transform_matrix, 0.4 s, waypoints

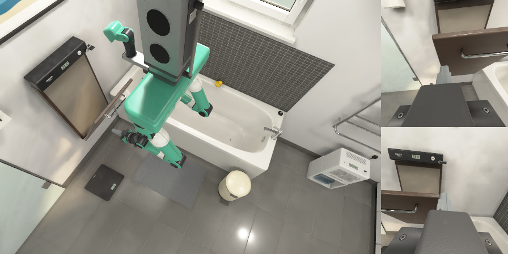R 314 -200 1158, 100 0 -8, 0 -100 0, 0. L 293 200 1053, 94 0 -34, 0 -100 0, 0. Base. Camera -303 543 2285, 13 -45 -89, -88 -46 10
right matrix: 0.085 0.000 0.996 0.314 0.002 -1.000 -0.001 -0.200 0.996 0.002 -0.085 1.158; gripper: 0.000
left matrix: 0.341 0.000 0.940 0.293 0.003 -1.000 -0.001 0.200 0.940 0.003 -0.341 1.053; gripper: 0.000
base: 0.000 0.000 0.000

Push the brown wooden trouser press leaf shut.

right matrix: 0.086 0.000 0.996 0.313 0.002 -1.000 0.000 -0.200 0.996 0.002 -0.086 1.158
left matrix: 0.342 0.000 0.940 0.292 0.002 -1.000 -0.001 0.201 0.940 0.003 -0.342 1.053
base: 0.036 -0.002 -0.001
